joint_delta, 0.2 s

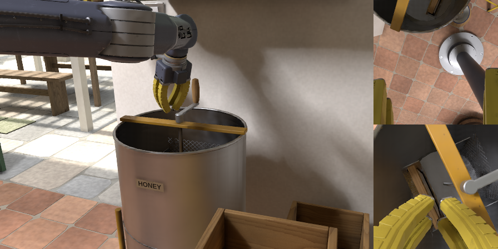R joints 82 -3 -94 67 -106 83 -69, 588 205 424, -13 30 -94, 92 40 0, 6. L joints 105 54 -80 137 -109 121 -141, 373 243 653, 0 0 -100, -8 -100 0, 110. Camera 466 -874 751, 15 93 -33, 98 -18 -4

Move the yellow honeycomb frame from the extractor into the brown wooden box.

R518492464507500528430494
